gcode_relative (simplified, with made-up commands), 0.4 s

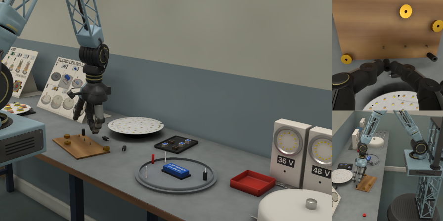R 571 124 76, 3 7 -100, 35 93 7, 6, tips 0 -17 175, 30 111 168, 0 13 178, -30 111 168. Camera -480 -1001 570, 77 58 -27, 61 -80 2

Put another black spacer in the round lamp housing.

G91 G1 X-29.3 Y-91.5 Z22.5 A-0.2 B0.1 C-6.6 S0.0
M100 (index) 0.0 -7.7 4.1
M100 (ring) 0.0 -2.3 1.1
